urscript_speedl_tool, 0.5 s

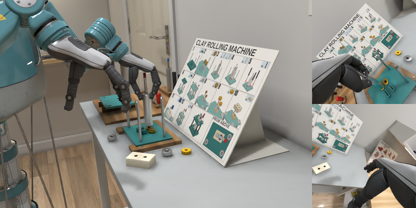R -130 182 620, 0 100 0, 98 0 -18, 96, tips 15 -12 123, 21 106 124, 4 106 125. L -49 263 961, 5 100 1, -99 5 -17, 16, tips 16 -31 124, 24 -61 125, 6 -62 125. Base. Camera 393, -2 29 96, 100 8 0

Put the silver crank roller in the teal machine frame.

speedl(in_tool([0.000, 0.000, 0.000, 0.00, 0.00, 0.00]), a=5) # right
rq_move(0) # right
set_thumb([0.000, 0.000, 0.000]) # right
set_index([0.000, 0.000, 0.000]) # right
set_middle([0.000, 0.000, 0.000]) # right
speedl(in_tool([0.002, 0.000, 0.007, 0.00, 0.00, 0.00]), a=5) # left
rq_move(253) # left
set_thumb([0.000, 0.000, 0.000]) # left
set_index([0.000, 0.000, 0.000]) # left
set_middle([0.000, 0.000, 0.000]) # left
set_base([0.000, 0.000, 0.000])
